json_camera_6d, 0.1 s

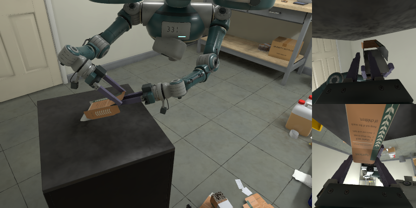R -134 -28 854, 72 60 34, 7 -55 83, 68. L -137 -14 905, -96 20 21, -7 54 -84, 24. Camera 608, 3 -83 -56
{"right": {"position": [-0.134, -0.028, 0.854], "rotation": [-0.689, 0.576, 0.440, 0.068, -0.553, 0.830], "gripper": 0.068}, "left": {"position": [-0.137, -0.014, 0.905], "rotation": [0.279, 0.819, 0.501, -0.070, 0.538, -0.840], "gripper": 0.024}}

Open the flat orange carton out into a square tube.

{"right": {"position": [-0.134, -0.028, 0.854], "rotation": [-0.689, 0.576, 0.440, 0.068, -0.553, 0.831], "gripper": 0.066}, "left": {"position": [-0.114, -0.018, 0.900], "rotation": [0.280, 0.819, 0.501, -0.070, 0.538, -0.840], "gripper": 0.024}}
